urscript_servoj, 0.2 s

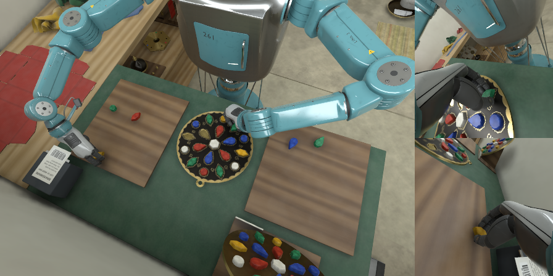R joints 93 35 -92 46 123 -60 -62, 660 -266 26, 0 0 -100, 47 88 0, 20, tips 15 29 124, 21 64 125, 4 64 125. L joints 106 50 -112 114 123 -55 -72, 376 145 23, 0 0 -100, 49 87 0, 20, tips 15 -28 125, 21 -63 126, 4 -64 126. Torso joints 239. Base. Camera 720 236 732, -34 -22 -92, -39 92 -7
servoj([1.6312, 0.6072, -1.6075, 0.7978, 2.1382, -1.0507, -1.0779]) # right
rq_move(202) # right
set_thumb([0.015, 0.029, 0.124]) # right
set_index([0.021, 0.064, 0.125]) # right
set_middle([0.004, 0.064, 0.125]) # right
servoj([1.8458, 0.8732, -1.9546, 1.9948, 2.1383, -0.9622, -1.2599]) # left
rq_move(202) # left
set_thumb([0.015, -0.028, 0.125]) # left
set_index([0.021, -0.063, 0.126]) # left
set_middle([0.004, -0.064, 0.126]) # left
set_torso([0.239])
set_base([0.000, 0.000, 0.0000])

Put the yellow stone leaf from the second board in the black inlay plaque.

servoj([1.6318, 0.6079, -1.6077, 0.7987, 2.1379, -1.0510, -1.0773]) # right
rq_move(246) # right
set_thumb([0.015, 0.028, 0.124]) # right
set_index([0.021, 0.060, 0.125]) # right
set_middle([0.004, 0.059, 0.125]) # right
servoj([1.8456, 0.8769, -1.9565, 1.9992, 2.1328, -0.9535, -1.2480]) # left
rq_move(176) # left
set_thumb([0.015, -0.022, 0.125]) # left
set_index([0.021, -0.071, 0.126]) # left
set_middle([0.004, -0.070, 0.126]) # left
